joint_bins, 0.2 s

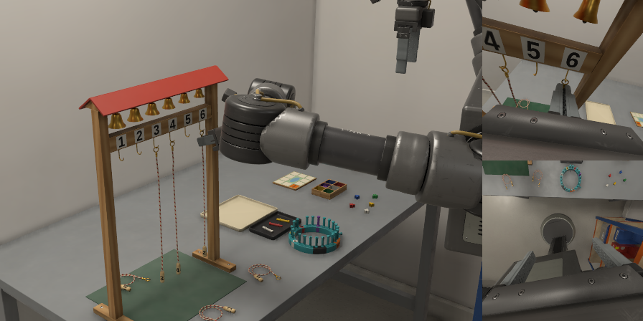R joints 153 26 -87 124 -77 64 -162, 283 -143 538, 0 0 -100, 0 -100 0, 110. L joints 98 15 -96 99 -51 -54 -37, 697 11 346, 89 -23 -38, -25 -97 0, 3. Torso joints 734. Base. Camera 49 1229 835, 39 -85 -36, -91 -42 0

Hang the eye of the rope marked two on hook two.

128 128 128 128 128 128 127 255 131 127 126 129 126 130 132 0 127 128 128 128
